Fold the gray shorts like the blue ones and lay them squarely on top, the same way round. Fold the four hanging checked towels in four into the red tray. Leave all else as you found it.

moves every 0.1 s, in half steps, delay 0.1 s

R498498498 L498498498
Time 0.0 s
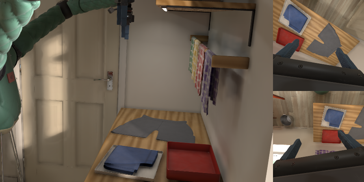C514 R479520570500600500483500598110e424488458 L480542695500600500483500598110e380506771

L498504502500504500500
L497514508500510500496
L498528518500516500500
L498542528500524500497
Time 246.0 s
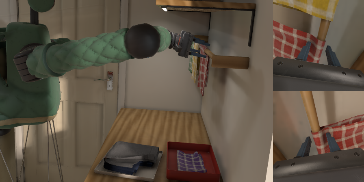C514 R581547635597521491479598502045e495528518 L585547684597521490520402498046e466561795

hold
hold
hold
R494496503 L494498501
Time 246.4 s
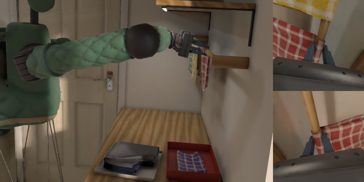C514 R580547635597521491479598502024e495528518 L585547684597521490520402498025e466561795

R492496503 L492498501
R490494503 L490496501
R486494503 L488496501
R484494503 L484496501
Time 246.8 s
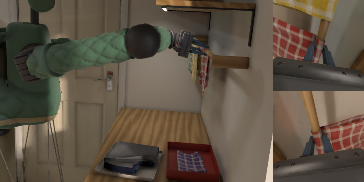C514 R580547635597521491479598502024e495528518 L585547684597520491520402498024e466561795

R482494504500500500490 L482496502498500500490e500500500
R484494503 L484496501e502500498
R486494503 L486496501500500502500e504504496
R486494503e507502509 L486496503
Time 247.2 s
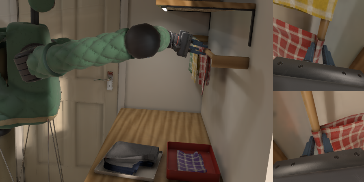C514 R579547635597521491479598502024e495528517 L583547684597520491520402498022e465560796

R484494503e505498510 L492498503500500500490
R482494506 L494498503500500500493
R482494506 L494498503500500500494
R490496503500500500490 L494496503498500500495
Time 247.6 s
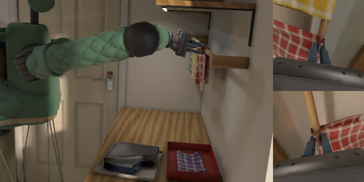C514 R576546635597521491479598502015e494527518 L581547685597521491520402498009e465560797

R496498502500500500493 L496498500498500500495
R494498501500500500493 L494498501500500500495
R490496501500500500493 L490496501500500500495
R488494501 L488492503
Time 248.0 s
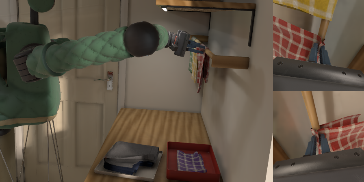C514 R576547635597521491479598502014e494527518 L580547685597521490521402498009e465560797

R488492503 L488492503
R490494503500500500495 L488494503
R490494503 L488496501
R488496501 L488496501
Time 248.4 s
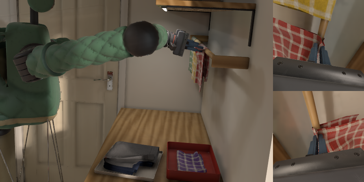C514 R574546636597521491479598502004e494526517 L578546685597521490521402498009e464560798

R486494501 L488494501
R486494503 L486494501
R484494503 L484494501
hold
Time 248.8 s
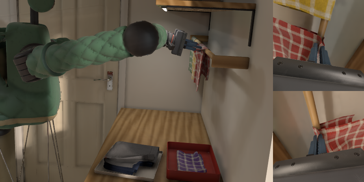C514 R572546636597521491479598502002e494526517 L576546685597521490521402498009e463560798

L494496503
hold
hold
R496496500
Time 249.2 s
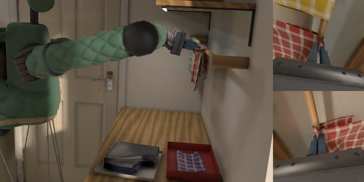C514 R571545636597521491479598502002e494526517 L576546685597521490521402498009e463560799

L496496500
hold
hold
hold
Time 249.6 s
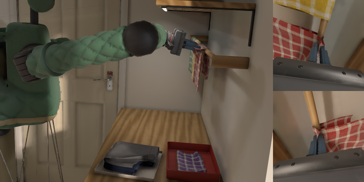C514 R571545636597521491479598502002e494526517 L576546685597521490521402498009e463560799

hold
hold
hold
hold
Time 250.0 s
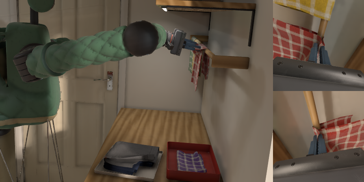C514 R571545636597521491479598502002e494526517 L576546685597521490521402498009e463560799

hold
hold
hold
hold
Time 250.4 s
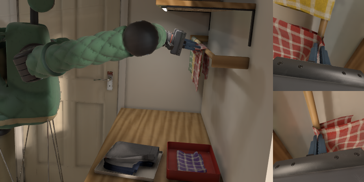C514 R571545636597521491479598502002e494526517 L576546685597521490521402498009e463560799

hold
hold
hold
hold
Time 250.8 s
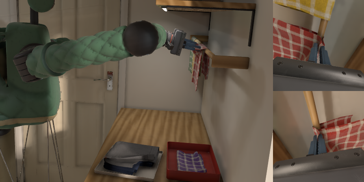C514 R571545636597521491479598502002e494526517 L576546685597521490521402498009e463560799

hold
hold
hold
hold
hold
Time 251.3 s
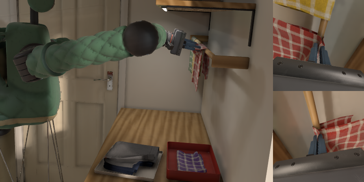C514 R571545636597521491479598502002e494526517 L576546685597521490521402498009e463560799

hold
hold
hold
R488500503500500502500 L488498501500500504500
R478502504501500506500 L478502502501500508500
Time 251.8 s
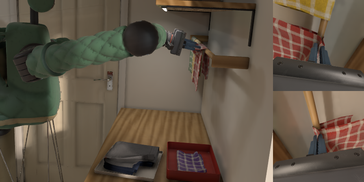C514 R571545636597521491479598502002e494526517 L576546685597521490521402498009e463560799

R466506505501500512500 L466506503501500510500
R458510506501500516500e505498506 L458510504501500514500
R452516506502500518500e505498506 L452516506502500518500
R450520504502500520500e505502506 L450520506502500520500
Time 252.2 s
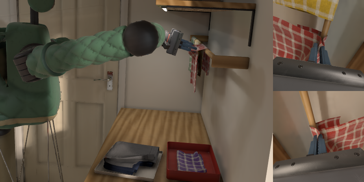C514 R566547636595528491472596503002e493525517 L570548686596528491528404498008e461558800

R450528504502500522500e507510507 L450528506502500522500
R452530506502500524500e506508505 L454530504502500524500
R454536506502500524500 L454536504502500526500
R456540506502500524500 L456540504504500526500
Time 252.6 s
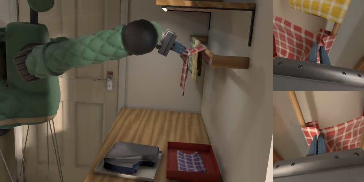C514 R556553637590543492458590504002e493525517 L560553687590542491542409496008e459556803

R456544504502500526500 L456544504504500524500e496502504
R458546504502500526500 L456546504502500524500e495502506
R460546503502500524500 L460546505502500524500
R462548505502500524500 L462546505502500524500
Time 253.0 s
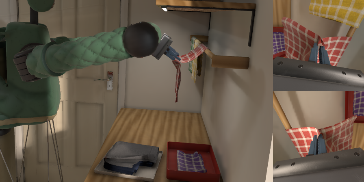C514 R547563638581558493442581505002e494527517 L551563688581558492557418494007e457555805

R462548507502500524500 L462550505502500524500
R464550507502500522500 L464550505502500522500
R466552507502500522500e511520511 L466552507502500522500
R471552509502500522500 L471550509502500524500
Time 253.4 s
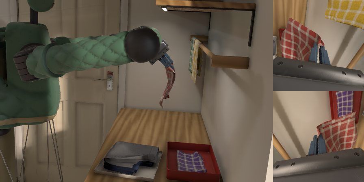C514 R540574639570571494430571506002e496532517 L544574689570571493570429493007e456557806

R475550510502500524500 L477550512502500524500
R483548512502500522500 L485548513502500522500
R492544519502500518500 L491544517501500516500e498518502
R496542526501500514500 L496542524501500514500e494516505
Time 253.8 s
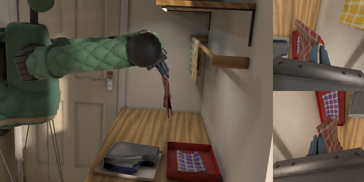C514 R535585641558581495419559507002e498536519 L540585691558581494581442492007e455560806

R499538536501500512500 L499540536501500512500
R502540544501500512500 L502540544501500512500
R503538552501500512500 L502538550501500512500
R504536552501500512500 L504536552501500512500
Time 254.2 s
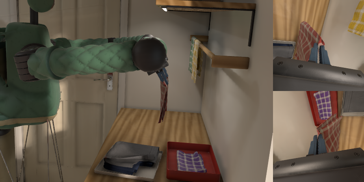C514 R536594648550587495414550508002e503540526 L540594698550587495586450492007e452563810

R504536550501500512500e529520552 L504534552501500512500
R506534548503500510500 L506534550501500510500
R508532545503500508500 L508532545501500508500
R512534543501500508500 L512534543501498506500
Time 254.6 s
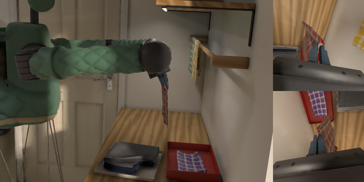C514 R537602659543590496410543508002e508543536 L542602709542591495590457491007e447566814

R516532543501498506500 L518532543503498506500
R520532542501500506500 L520532542503500506500
R524532544503500506500 L524530542501500506500
R526530544503500506500 L526530542501500506500e502512498
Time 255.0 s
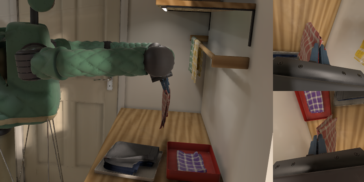C514 R541610669538593496408538508002e512548546 L545610718538593497592462491005e443569816

R526528540501500506500 L526526540501500506500e506506495
R525524536500500504500e514520549 L525522538500500504500e507510493
R521518528502500504500e512518541 L521518530500500504500
R514510519 L514510519
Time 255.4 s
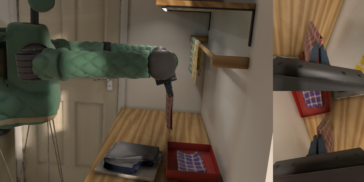C514 R547617678534594496406534509002e515552555 L551617728534594496594466491004e442571817

R505504508 L505504508
hold
L498496496
hold
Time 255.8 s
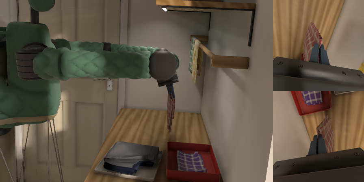C514 R549619681533594497406533509002e516553557 L553619731533594496594467491004e441571817

hold
hold
R500498498 L500496496
R500496496 L499496494
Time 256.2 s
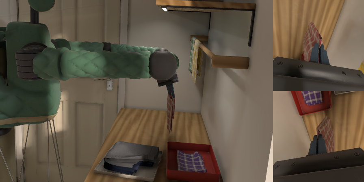C514 R549619681533594497406533509002e516553558 L554619731533594496594467491004e442571817

R500496496
hold
hold
hold
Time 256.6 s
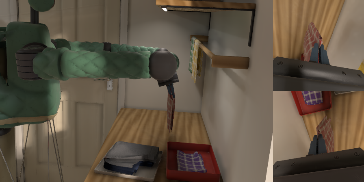C514 R549618681533594497406533509002e516553557 L554619730533594496594467491004e442571817

hold
hold
hold
hold
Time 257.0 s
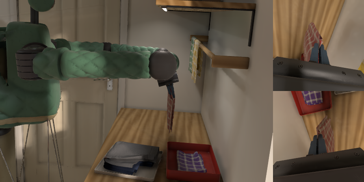C514 R549619681533594497406533509002e516553557 L554619730533594496594467491004e442571817

hold
hold
hold
hold
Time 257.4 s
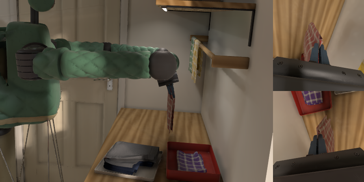C514 R549619681533594497406533509002e516553557 L554619730533594496594467491004e442571817

hold
hold
hold
R500506500 L502504500
R505516506 L506514503
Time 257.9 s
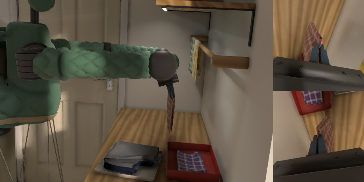C514 R550619681533594497406533509002e516553557 L554619730533594496594467491004e442571817

R509528509 L509528509
R509536513 L509536513
R505544510 L505544512
R501548508e504530522 L501546508
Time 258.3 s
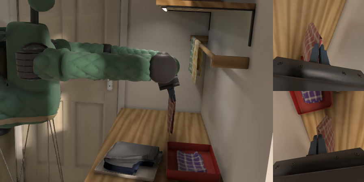C514 R551626684533594497406533509002e517557560 L556626733532595496594467491004e442574817

R494546503500500498500 L494546503500500496500e502528496
R488546499499500494500 L488546499499500494500
R480542500499500492500 L480542498501500492500
R472548498499500492500 L472548498499500492500
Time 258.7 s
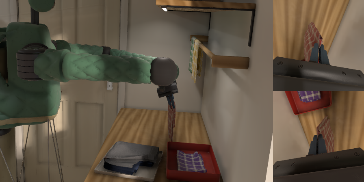C514 R551636685535594497407535509002e518560562 L555636734535594496593465491004e440578818

R468542501499500492500 L470540501499500492500
R468540501499500492500 L466538501499500490500
R462538501499500490500 L462538499499500490500
R458536502499500490500 L458536502499500490500
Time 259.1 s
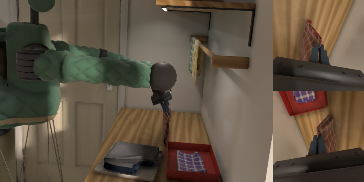C514 R544646685541591496409541508002e518566564 L548646734541591496591459492005e433584821

R454534502499500490500 L454534502499500490500
R452532502499500490500 L452532502499500490500
R450532502499500490500 L452532502499500490500
R452534502499500490500 L452534502499500490500e467516513
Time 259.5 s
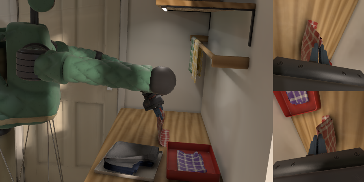C514 R535653686548588495413548508002e518571567 L539653735548588495587452492005e425588826

R454532502499500490500 L454534500499500490500
R458534500499500490500 L458530502499500490500
R456534502499500490500e501528532 L456534500499500490500
R456534502499500490500e501526532 L456534502499500490500
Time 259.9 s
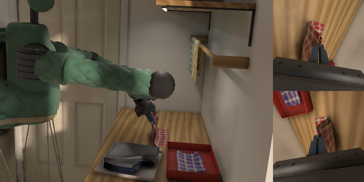C514 R525661687554584495416554508002e518576571 L530661736554584495584446493005e416591829

R458534502499500490500e500528528 L456534502499500492500
R458534502499500492500e498534528 L458534502499502492500
R458536500499500492500e498532528 L458534502499500490500
R460532501499500490500 L460532499499500490500
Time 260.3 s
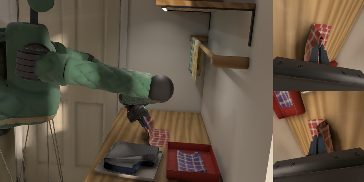C514 R517669688559580494420559507002e518581577 L521669737559580494580440492005e408594831

R458532502499500490500 L460530501499500492500
R460530501499500490500 L460530501499500492500
R460526501499500492500 L460528501499500492500
R460526501499500492500 L462526501501500492500
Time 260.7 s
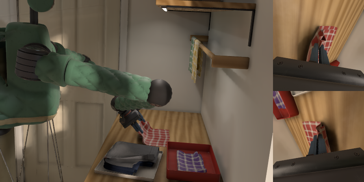C514 R508676689565576494424565507002e518587583 L513676737564576493576435493005e400598833

R462522501499500494500 L464522501499500492500
R462524501499500494500e495524531 L462522499499500494500
R462522501 L462520501500500496500
R462520501500500496500 L462520501500500496500
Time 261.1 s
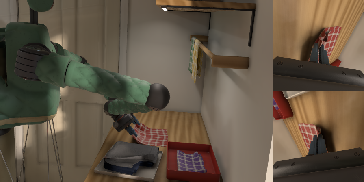C514 R500681689568573494427568506002e517593589 L505681738568573493573432493005e393600834

R466516501500500496500 L464518501500500496500
R466514501500500496500 L466514501500500496500
R470510501500500496500 L470508501
R474506500 L472506500
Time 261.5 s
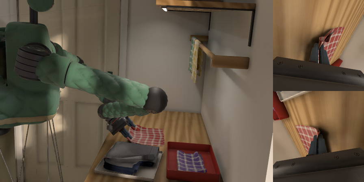C514 R493685690570571493429570506002e515599593 L498685739570571493571430494005e387601835

R476502500 L476502500
R478502500e499506512 L480500500
R484500499e499502512 L484500497
R490498497 L488500499
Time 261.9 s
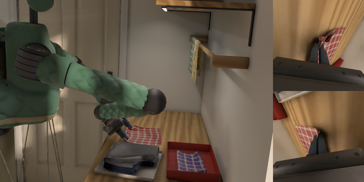C514 R489686691570571493429570506002e514601596 L493686740570571493571430494005e384601836

R494498499 L494498499
R496498498
hold
hold
R502496498500500498510 L502496498502500498510
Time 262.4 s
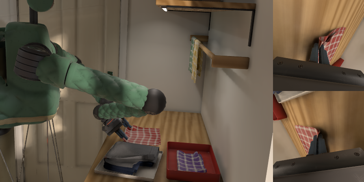C514 R488686691570571493429570506002e514601597 L493687740570571493571430494005e383601836

R504496498500500498513 L504494498
R504496498 L504494498500500500500
R502494498502500500506 L502494498500500500508
R502492498 L500494498
